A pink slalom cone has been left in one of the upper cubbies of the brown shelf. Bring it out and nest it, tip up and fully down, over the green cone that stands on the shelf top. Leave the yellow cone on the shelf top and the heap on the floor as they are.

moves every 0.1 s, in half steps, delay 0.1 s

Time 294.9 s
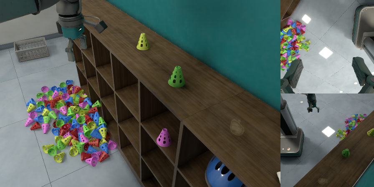C538 R452586411500600500474500403070e437537390

hold
R508500500501496498500
R523500501503490493500
R540498503503484487500
R553498506504480483500
R559496507506476480500
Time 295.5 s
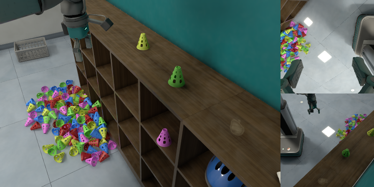C538 R458586412507600502483503401070e439537390

R563494506505474478500
R563492508505474476500
R564490510505474476500
R562490512505474478500
R562488512505472478500
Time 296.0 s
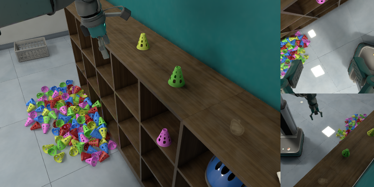C538 R476584414526596512510509401070e446537389

R558486513505472476500
R557484514505474476500
R557484514505474476500
R557482514505474478500
R553482514503474477500
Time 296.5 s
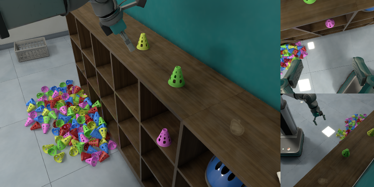C538 R492580419541588525537509408070e454537388

R551480515503474477500
R547480516503474479500
R540482513504478481500
R531484511503482485500
R522488507501486487500
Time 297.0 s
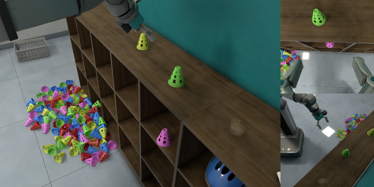C538 R505575423550578538559502419070e462537386

R514492505501492494500
R505496503501498498500
hold
hold
hold
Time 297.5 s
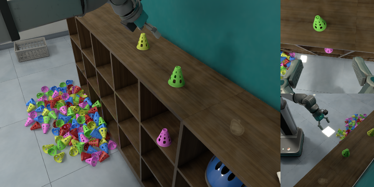C538 R507574424551575541563500422070e464537386

R500506500
R500516500e500516500
R500526500e500526500
R500534500e500534500
R500542500e502540500
R500550500e502542501
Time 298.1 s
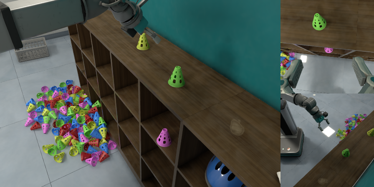C538 R507580424551576541563500422070e464543386

R500556500e505542503
R500554500e505544503
R500550500e500542500
R500552498e500542500
R500552498e500542500
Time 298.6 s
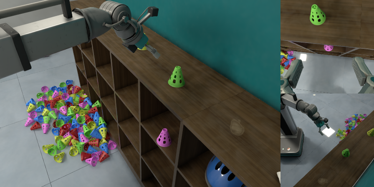C538 R507593424550577540563500422070e465555386

R500550500e500542500
R500550500e500542500
R500550500e500542500
R500552500e502542501
R500552500e500542502
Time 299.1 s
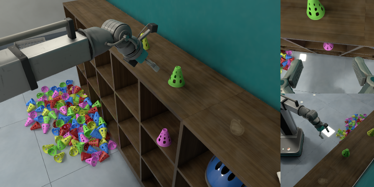C538 R507605424550577540563500422070e465568386

R500550500e500542500
R500550500e500542500
R500550500e500542500
R500552500e500544502
R500550500e500542500
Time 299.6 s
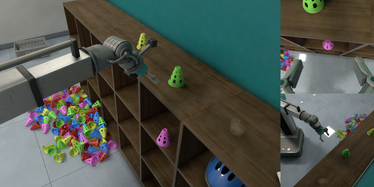C538 R507618424550577540563500422070e465580386

R500552500e500542500
R498550500e500544500
R500542500e497542497
R500530500e495536497
R500518500e498520499
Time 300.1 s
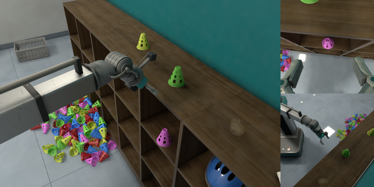C538 R507630424551576541563500422070e465593386

hold
hold
hold
R500502500
R500508500
R500516500e500516498
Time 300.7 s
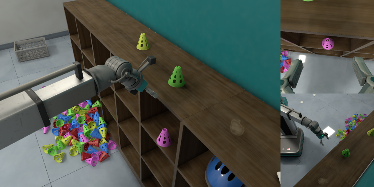C538 R507632424551576541563500422070e464595386

R500524500e500524498
R500532498e500532498
R500540498e500538500
R500546500e502542501
R500552502e503544503
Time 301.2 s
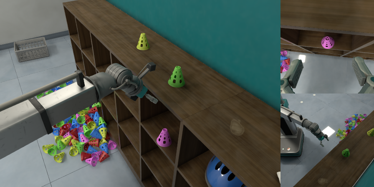C538 R507640424551576541563500422070e464603385

R500556500e505542505
R500554500e502542501
R500550500e500542500
R500552500e500542500
R500550500e500542500
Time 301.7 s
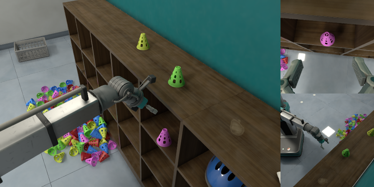C538 R507653424550577540563500422070e465615386

R500550500e500542500
R500550500e500542500
R500552500e500544500
R500550500e500542500
R500552498e500544500
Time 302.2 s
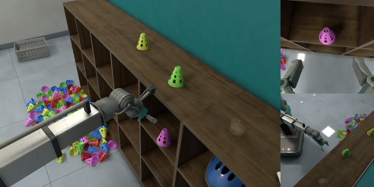C538 R508665424550577540563500422070e465628386

R500552498e500542500
R500552500e500542500
R498550500e500542502
R498550500e500542500
R500550500e500544500
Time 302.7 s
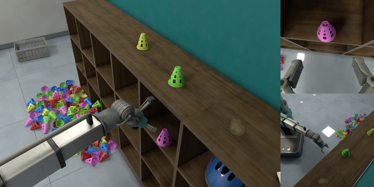C538 R507678424550577540563500422070e465640386

R502552500e502542501
R500552500e502542501
R500552500e500544502
R500550500e500542500
R500552500e500542500
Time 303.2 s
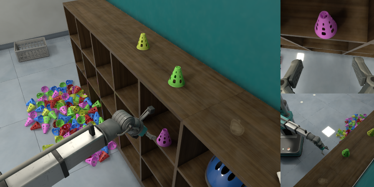C538 R507690424550577540563500422070e465653386

R500550500e500542500
R500550500e500542500
R500548500e500542500
R500544500e498544499
R500534500e495540497
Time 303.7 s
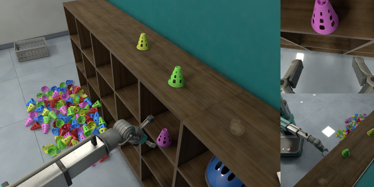C538 R507703424550576541563500422070e465665386

R500524500e498526499
R500512500e500514500
R500504500
hold
hold
hold
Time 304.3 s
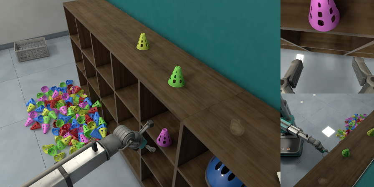C538 R507708424551576541563500422070e464672386

R516502515
R534504531498500500500
R554504545497500503500
R564502553
R559504552499498502500
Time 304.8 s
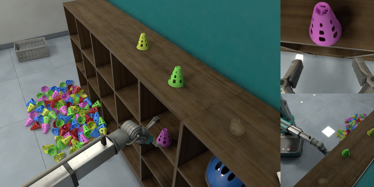C538 R516709432550577540563500422070e472672392

R549504542499498502500
R535500527499500502500
R523500519
hold
R502500501
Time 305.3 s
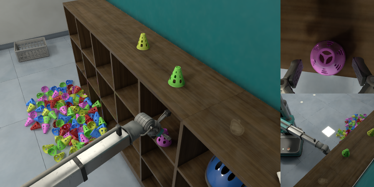C538 R526710441548578539563500422070e485671403

R500500500
hold
R500500500500500500460
R503500503500500500460
R506502507500500500460
R503502505500500500461
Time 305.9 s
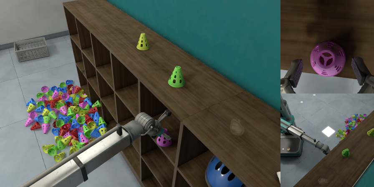C538 R527710441548578539563500422066e485672404

hold
R500498500
hold
hold
R500498500
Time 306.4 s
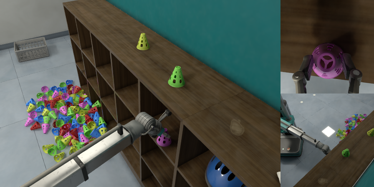C538 R527710442548578539563500422040e486672404

R498492499503500495500
R493488496506500492500
R480486484508500490500
R465486471508500490500
R448490461
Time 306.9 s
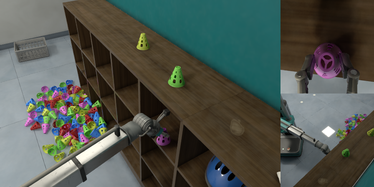C538 R525708440552574542563500422036e482672401

R440494454503500497500
R445496457503500497500
R453496464
R463498472
R475498479500500498500
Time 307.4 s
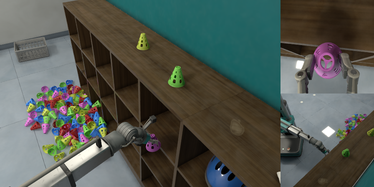C538 R511706429555571545563500423036e466672389

R487500489
hold
hold
hold
hold
R500496500
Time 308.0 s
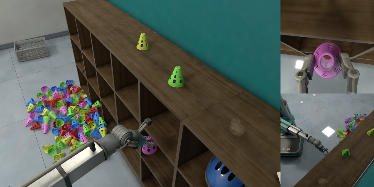C538 R508706426555570545563500423036e463672386

R500490500e500490498
R500482500e500484498
R500476500e500476500
R500470500e500470500
R500462500e500464498
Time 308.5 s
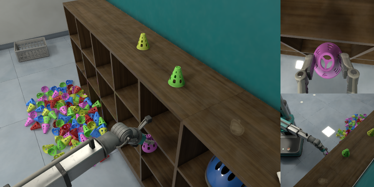C538 R508702426555570545563500423036e463668386

R500456498e500458498
R500450498e497456497
R500446500e495456497
R500444500e495458497
R500446500e498458499
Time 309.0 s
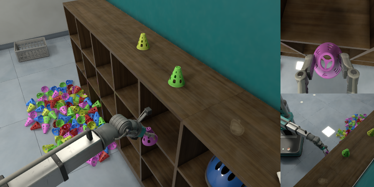C538 R508689426556569545563500423036e462657385

R500448500e500456500
R500448500e500458500
R500448500e500456500
R500450500e500458500
R500448500e498458499
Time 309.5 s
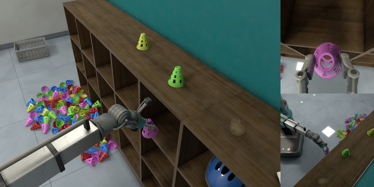C538 R508677426556569546563500423036e462644385

R500446500e498458499
R500450500e500458500
R500450500e500458500
R500448500e500456500
R500448500e498458499
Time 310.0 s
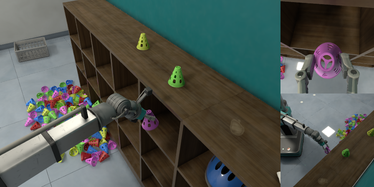C538 R508664426556569546563500423036e462632385

R500448500e498458499
R500446500e498456499
R500450500e500456500
R500450500e500458500
R500450500e500458500
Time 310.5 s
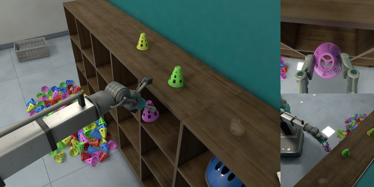C538 R508652426556569546563500423036e462619385

R500448500e500458498
R500446500e498458499
R500448500e498458499
R500450500e500458500
R500450500e500458500
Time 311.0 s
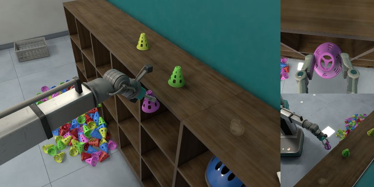C538 R508639426556569546563500423036e462607385

R500448500e500456498
R500450500e500458498
R500448500e500456498
R500448500e498458499
R500448500e498458499
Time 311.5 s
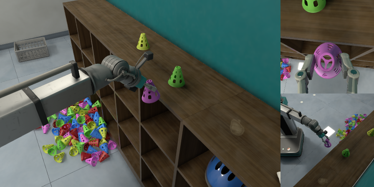C538 R508627426556569546563500423036e462594385

R500448500e498458499
R500452500e500458500
R500458500e502458501
R500466500e502462501
R500474498e500474500
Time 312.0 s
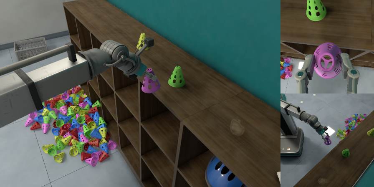C538 R508615426556570545563500423036e462582386

R500484500e500484498
R500492500e500492500
hold
hold
R514500517
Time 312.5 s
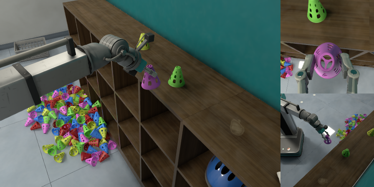C538 R508612426555570545563500423036e463577386

R531500536500496500500
R548500555500494500500
R558500564502494500500
R565500575500492500500
R570500578500492502500
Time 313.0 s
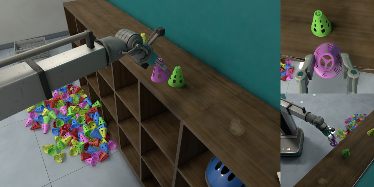C538 R519612439553570547567500425036e473578396

R569504576497494505500
R564512573494496508500
R556514565492498508500
R547512553492500508500
R533508535494502508500
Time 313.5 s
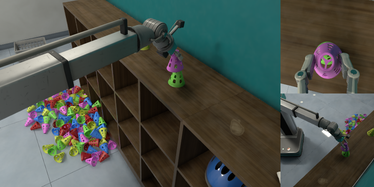C538 R536615460547575546570500428036e494578417

R522506524495500505500
R509502512499500502500
R503500503
hold
hold
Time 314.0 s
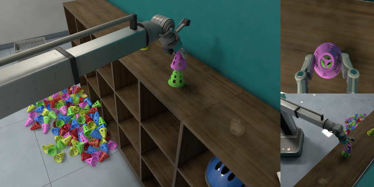C538 R540616464545578543569500428036e500578424

hold
R498508500e500510500
R500524500e500524500
R500540500e500538502
R500552500e503544503
R500558500e505544505
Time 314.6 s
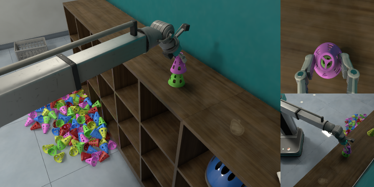C538 R540622464545578543569500428036e500582424

R500556500e505544503
R500550500e500542500
R500548500e500542500
R500540500e497542497
R500530500e497528497
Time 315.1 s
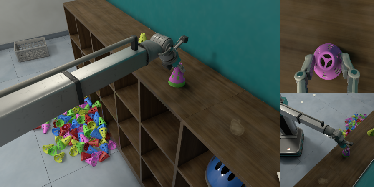C538 R540634464545578543569500428038e501595425

hold
R505504505500500500500
hold
hold
R500498500
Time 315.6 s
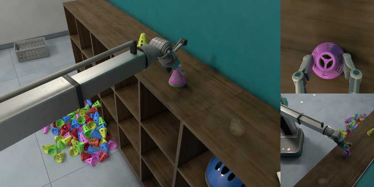C538 R540636464546577544569500428041e500598424

hold
R500498498500500500528
hold
R498498499
R497498497
